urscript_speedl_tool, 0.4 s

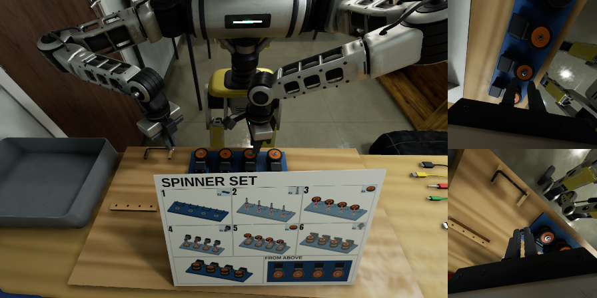R -184 470 398, 1 100 0, 64 0 77, 9. L 75 490 397, -1 100 1, -13 -1 99, 22. Base. Camera 593, -3 78 62, 100 4 0

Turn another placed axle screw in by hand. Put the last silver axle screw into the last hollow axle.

speedl(in_tool([-0.122, 0.102, 0.006, 0.02, 0.00, -0.48]), a=5) # right
rq_move(255) # right
speedl(in_tool([-0.125, -0.040, -0.022, -0.02, 0.01, -1.75]), a=5) # left
rq_move(203) # left
set_base([0.000, 0.000, 0.000])
